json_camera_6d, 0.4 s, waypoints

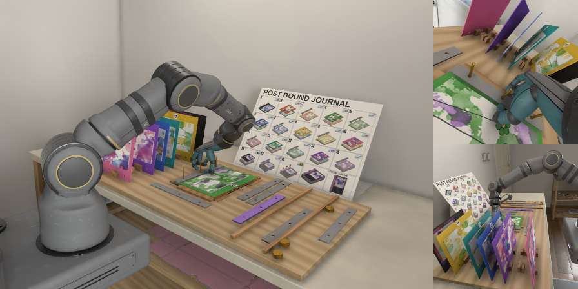R -48 87 1123, -18 98 12, -73 -21 65, 17, tips 14 19 91, 15 60 92, 5 36 62. Base. Camera 1254, 5 -96 -28
{"arm": {"position": [-0.048, 0.087, 1.123], "rotation": [-0.662, -0.031, -0.749, -0.728, -0.214, 0.652], "gripper": 0.017, "thumb": [0.014, 0.019, 0.091], "index": [0.015, 0.060, 0.092], "middle": [0.005, 0.036, 0.062]}, "base": [0.000, 0.000, 0.000]}

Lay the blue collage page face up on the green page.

{"arm": {"position": [-0.044, 0.005, 1.099], "rotation": [-0.662, -0.031, -0.749, -0.728, -0.214, 0.652], "gripper": 0.017, "thumb": [0.013, 0.018, 0.090], "index": [0.015, 0.060, 0.092], "middle": [0.005, 0.036, 0.062]}, "base": [0.000, 0.000, 0.000]}
